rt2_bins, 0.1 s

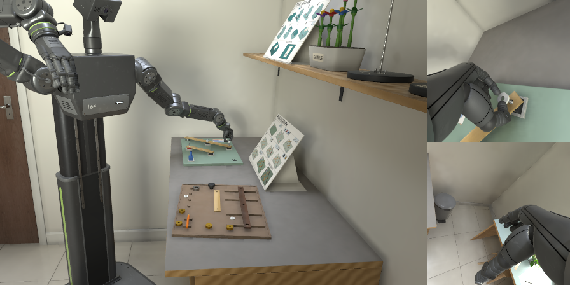R 453 -305 530, 0 0 -100, 100 0 0, 81, tips 13 -10 103, 18 89 104, 3 90 105, -11 90 102, -24 88 86. L 68 819 57, 5 1 -100, 7 -100 -1, 6, tips 15 -25 91, 15 -51 92, 5 -37 56, -9 -34 51, -18 -34 46. Base. Camera 1264 -676 657, -63 72 -30, 74 67 3

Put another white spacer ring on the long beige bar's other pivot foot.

0 128 128 128 128 128 128 0 128 128 128 128 128 128 128 128 128 128 128 128 128 128 128 128 128 126 128 128 128 255 128 128 128 128 128 128 128 128 128 128 128 128 128 128 128 128 128 128
